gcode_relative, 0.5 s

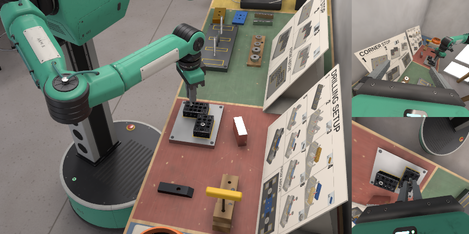R 523 -44 85, 0 0 -100, -84 54 0, 12. L 468 434 332, 65 -68 -33, -71 -70 2, 110. Base. Camera 1074 -786 886, -46 55 -69, 80 59 -7

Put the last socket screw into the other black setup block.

T1 G91 G1 X-0.3 Y-0.2 Z-7.0 A0.0 B0.0 C0.0 S0.1
